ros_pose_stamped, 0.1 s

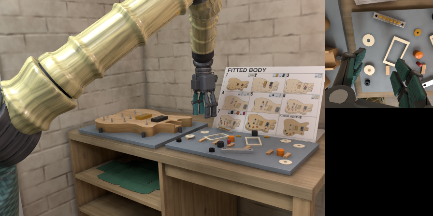R 815 -347 997, 0 1 -100, -50 -87 -1, 64. Camera -277 -815 1257, 84 51 -20, 50 -86 -6
pose: {position: {x: 0.8151, y: -0.3469, z: 0.9970}, orientation: {x: -0.966, y: 0.259, z: 0.000, w: 0.005}}
gripper: {position: 0.0637}

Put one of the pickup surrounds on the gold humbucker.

pose: {position: {x: 0.8101, y: -0.3838, z: 0.9835}, orientation: {x: -0.958, y: 0.288, z: 0.001, w: 0.005}}
